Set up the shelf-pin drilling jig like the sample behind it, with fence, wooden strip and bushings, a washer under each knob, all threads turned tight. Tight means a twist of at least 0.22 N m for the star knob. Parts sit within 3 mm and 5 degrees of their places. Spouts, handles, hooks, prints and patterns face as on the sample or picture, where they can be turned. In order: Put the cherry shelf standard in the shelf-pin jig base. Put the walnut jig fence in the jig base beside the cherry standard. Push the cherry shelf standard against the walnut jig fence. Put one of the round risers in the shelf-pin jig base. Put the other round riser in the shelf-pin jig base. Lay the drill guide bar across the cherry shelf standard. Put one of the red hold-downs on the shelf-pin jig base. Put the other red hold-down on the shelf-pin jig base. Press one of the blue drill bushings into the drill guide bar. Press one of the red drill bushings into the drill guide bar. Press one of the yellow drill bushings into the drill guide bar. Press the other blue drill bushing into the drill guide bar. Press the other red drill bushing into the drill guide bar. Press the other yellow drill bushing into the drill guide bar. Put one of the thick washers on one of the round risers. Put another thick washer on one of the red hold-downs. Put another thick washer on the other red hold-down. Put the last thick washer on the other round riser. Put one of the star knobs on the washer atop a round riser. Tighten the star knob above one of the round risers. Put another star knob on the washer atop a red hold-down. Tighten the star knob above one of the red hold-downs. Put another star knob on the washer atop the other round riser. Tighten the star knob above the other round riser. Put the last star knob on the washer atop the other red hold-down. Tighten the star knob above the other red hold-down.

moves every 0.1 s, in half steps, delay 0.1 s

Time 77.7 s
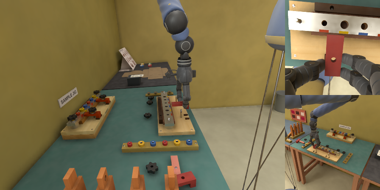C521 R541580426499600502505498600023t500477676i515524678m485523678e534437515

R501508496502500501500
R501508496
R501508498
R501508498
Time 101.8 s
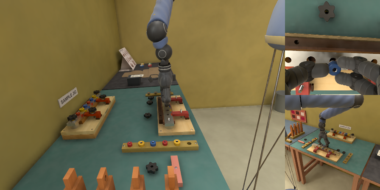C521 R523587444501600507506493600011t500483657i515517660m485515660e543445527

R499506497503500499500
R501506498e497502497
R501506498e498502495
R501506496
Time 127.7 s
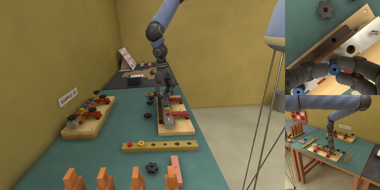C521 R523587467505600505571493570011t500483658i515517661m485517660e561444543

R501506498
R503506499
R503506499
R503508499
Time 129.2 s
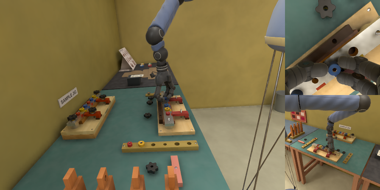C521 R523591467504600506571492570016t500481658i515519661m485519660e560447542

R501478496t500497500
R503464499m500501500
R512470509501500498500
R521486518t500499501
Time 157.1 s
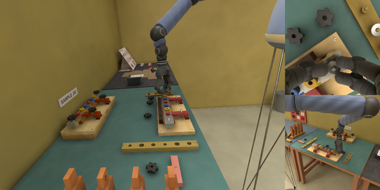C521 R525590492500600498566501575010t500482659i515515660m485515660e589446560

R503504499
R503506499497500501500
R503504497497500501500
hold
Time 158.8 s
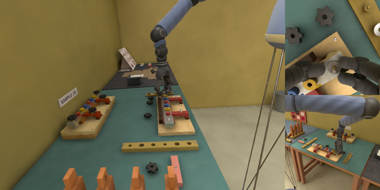C521 R525591492500600496566503575022t500476659i515520659m485521660e590447560

R503466503
R504462529502496501500i500501500m500501500
R504470559504490501500
R503490580504488501500t500501500e546486519
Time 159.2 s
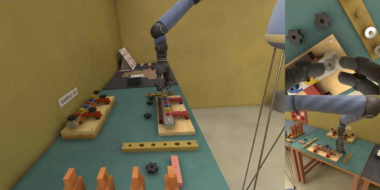C521 R525585497499600497564503577022t500476659i515521659m485521660e593444562

R505512587504488499500i500501501e536496513
R504526582504488499500e532506512
R502532571504488501500e524508509
R504530548504492501500
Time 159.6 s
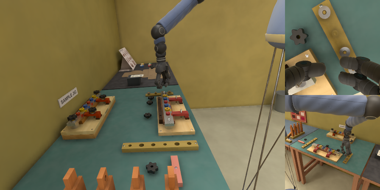C521 R525589515499600499557501582022t500477659i515522660m485522660e602443565

R501522526502496501500
R501512509502498501500
hold
R503496497
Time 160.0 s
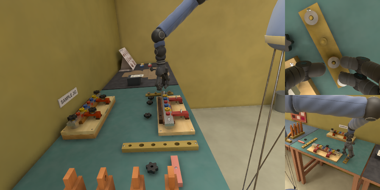C521 R525594521499600500554500584022t500477659i515522660m485522660e603445565

hold
hold
hold
R501512498e502518501
R501524498e501534498
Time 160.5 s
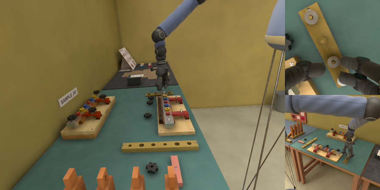C521 R526594521499600500554500584022t500477659i515522660m485522660e603445566

R501526498e499532497
R501516498500500500500t500504500i500495500m500495500
R503510497t500505500
R501502496i500495500m500495500
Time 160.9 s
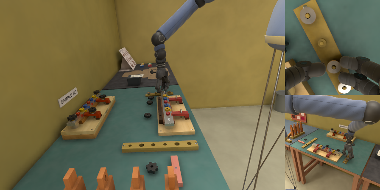C521 R525599521499600500554500584021t500478659i515521660m485521660e603450565

Rt500504500i500495500m500495500
R501496498t500499500i500495500m500495500
Rt500499499i500499499m500499499
Rt500501498i500499498m500498498
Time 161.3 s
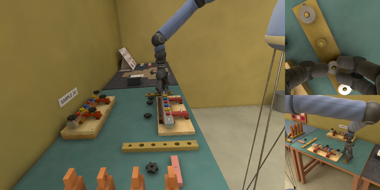C521 R525600521499600500554500584012t500482659i515515661m485516661e603450565

hold
Rt500503499i500498499m500498499
hold
R503484499
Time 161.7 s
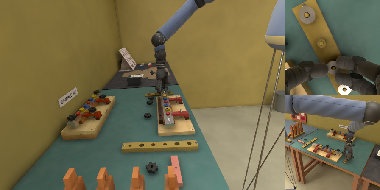C521 R525600521499600500554500584011t500481658i515515659m485515659e603450565

R503472497
R505460487
R508452471
R517450442500502500500
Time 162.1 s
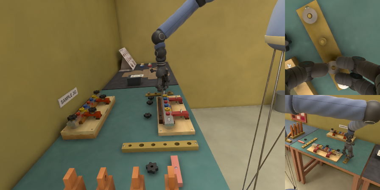C521 R526595520499600500554500584010t500482658i515515659m485515659e605448566

R524452415
R529464402500502500500e476496491
R531474396e464498487
R534482395499504497500e457502484
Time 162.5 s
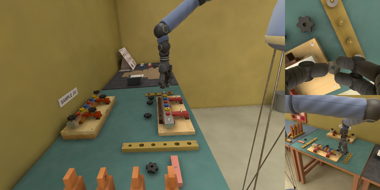C521 R530586505498600500555501583010t500482658i515515659m485515659e603446565

R534488395e452510480
R531498396500502500500e446516478
R531504403500502500500e445520476
R522510427e456518480
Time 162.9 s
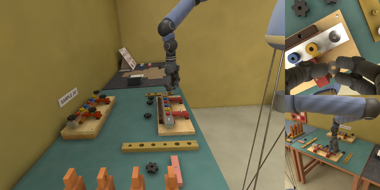C521 R537584482499600501557500582010t500482658i515515659m485515659e591448561

R514514454
R509512480
R505502493498500499500
hold
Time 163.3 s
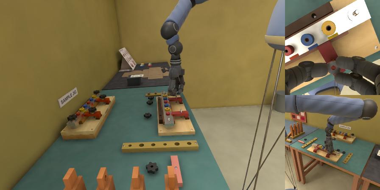C521 R541587471499600500557500582010t500482658i515515659m485515659e584451557

hold
hold
R499500497499500502500
R499504497497500501500
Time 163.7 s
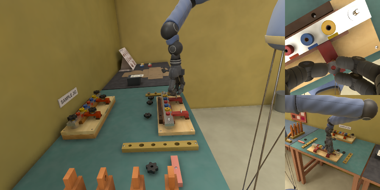C521 R540587471499600500557501582010t500482658i515515659m485515659e584451557

R501504498497502501500
R501504498497502503500
R501506498
R503508499
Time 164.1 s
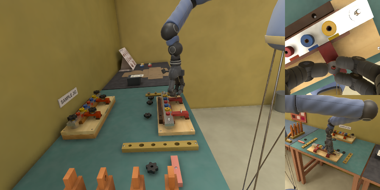C521 R540588471498600498558503581010t500482658i515515659m485515659e586452558

R501508496
R501508498
R501508498
R501508498
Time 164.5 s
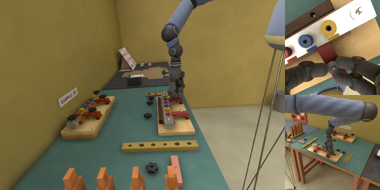C521 R540590471498600498558503581010t500482658i515515659m485515659e586453558

R501508498
R501508498
hold
hold
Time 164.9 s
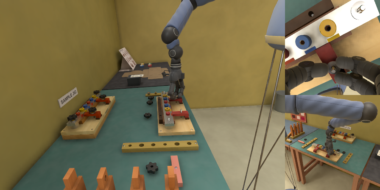C521 R540592471497600497558504581010t500482658i515515659m485515659e586455558

R501498498
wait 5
R501496498t500502499i500499500m500499500
Rt500501500i500499500m500499500
Rt500498500i500501500m500501500
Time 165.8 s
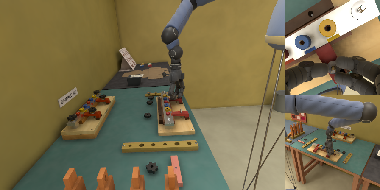C521 R540592471497600497558504581010t500482658i515515660m485515660e586455558

R501496498t500497500i500503500m500503500
Rt500495500i500505500m500505500
Ri500505500
Rm500503500
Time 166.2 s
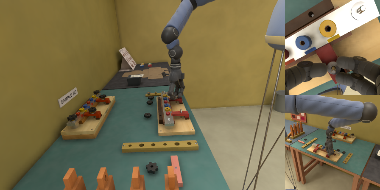C521 R540592471497600497558504581016t500479658i515517660m485517660e586454558

Ri500502500m500502500
hold
Ri500501500m500501500
R503498497i500501500m500501500
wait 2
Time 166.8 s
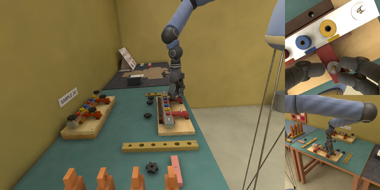C521 R540592471497600497558504581022t500477658i515521660m485521660e586454558

hold
R504478501
R502458511
R499456544500502500500
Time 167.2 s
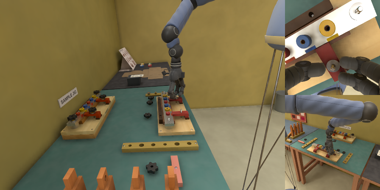C521 R540588473497600497558504581022t500477658i515521660m485521660e588452559

R497468580503504499500
R497482601503504499500e581476534
R496494605e578484526
R496506605503504499500e570490523
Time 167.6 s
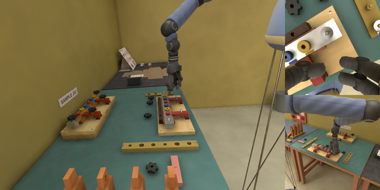C521 R540584490498600498560503580022t500477658i515521660m485521660e600448564

R496512605e563494519
R496522600503504499500
R497528590
R498532563502502501500
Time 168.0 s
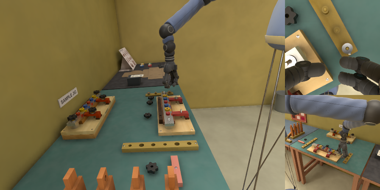C521 R538588513499600499562501579022t500477658i515521660m485521660e613447568

R502528537
R502516513
hold
hold
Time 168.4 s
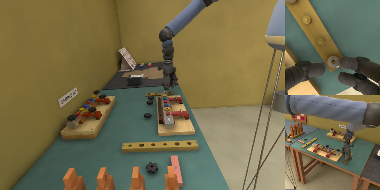C521 R538594520499600499562501578022t500477658i515521660m485521660e617449569

hold
R501512498503500499500
R501526498
R501526498
